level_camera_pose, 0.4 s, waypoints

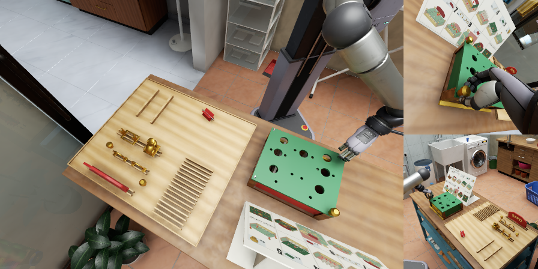R 463 632 265, 1 100 1, -82 1 -58, 19, tips 12 21 104, 20 53 105, 5 52 104, -8 34 51. Base. Camera 748, -2 88 48, 100 3 0
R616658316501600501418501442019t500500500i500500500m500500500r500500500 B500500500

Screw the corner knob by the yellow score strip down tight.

R616658317500600501409500541004t502512497i499495499m500497499r500500498
